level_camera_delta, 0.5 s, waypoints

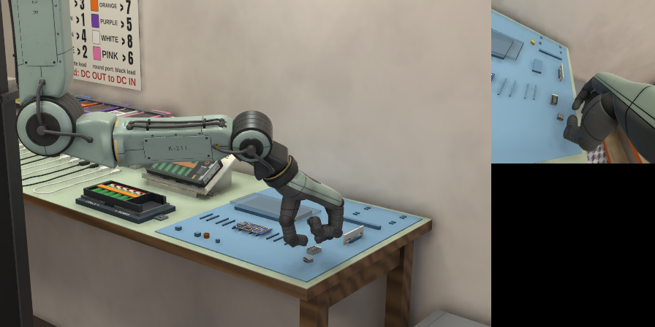R 122 559 1385, 2 100 2, 93 -3 37, 5, tips 22 39 129, 24 74 131, 8 53 89, -13 48 79. Camera 596, 0 28 96, 100 0 0

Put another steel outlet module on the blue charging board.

R498517508499500499501t500499500i500501499m500500500r500500500
